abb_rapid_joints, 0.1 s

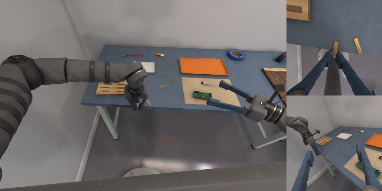R joints -45 46 35 127 137 -48 129, 393 -332 187, 69 70 -18, 69 -71 -14, 124. L joints 80 16 -103 98 -129 91 49, 454 -4 10, 0 0 -100, -15 -99 0, 8. Camera 93 -6 617, 58 -5 -81, -8 -100 0
T_ROB_R: MoveAbsJ [-45.0,46.1,35.4,126.9,137.4,-48.3,129.2], vmax, fine, tool0;
T_ROB_R: g_MoveTo 124.0;
T_ROB_L: MoveAbsJ [79.9,16.1,-102.9,98.2,-129.0,90.5,49.4], vmax, fine, tool0;
T_ROB_L: g_MoveTo 8.2;

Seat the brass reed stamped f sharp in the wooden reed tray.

T_ROB_L: MoveAbsJ [82.3,16.1,-103.3,97.2,-125.6,90.7,40.2], vmax, fine, tool0;
T_ROB_L: g_MoveTo 8.0;
